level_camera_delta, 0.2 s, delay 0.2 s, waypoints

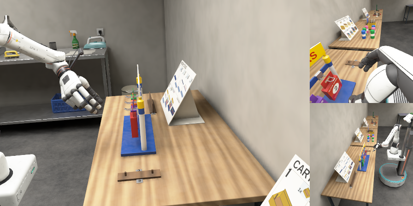R -267 400 1262, 66 75 3, 6 -1 -100, 90, tips 21 10 177, 34 121 178, 9 122 178, -14 57 94, -30 55 85. Base. Camera 616, -2 31 95, 100 5 0

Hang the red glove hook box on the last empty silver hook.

done
